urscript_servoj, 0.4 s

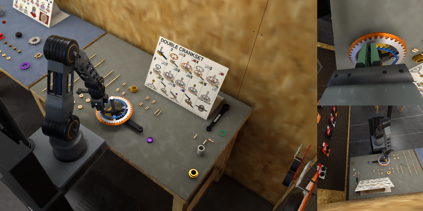R joints -16 20 141 0 19 -104, 332 77 75, 0 0 -100, 86 51 0, 8. Torso joints 584. Base. Camera -278 -723 1273, 51 36 -78, 58 -82 0
servoj([-0.2760, 0.3470, 2.4685, -0.0045, 0.3280, -1.8214])
rq_move(232)
set_torso([0.584])
set_base([0.000, 0.000, 0.0000])

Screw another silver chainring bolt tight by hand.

servoj([-0.2701, 0.3638, 2.4331, 0.0000, 0.3429, -1.0947])
rq_move(255)
set_base([0.000, 0.000, -0.0002])
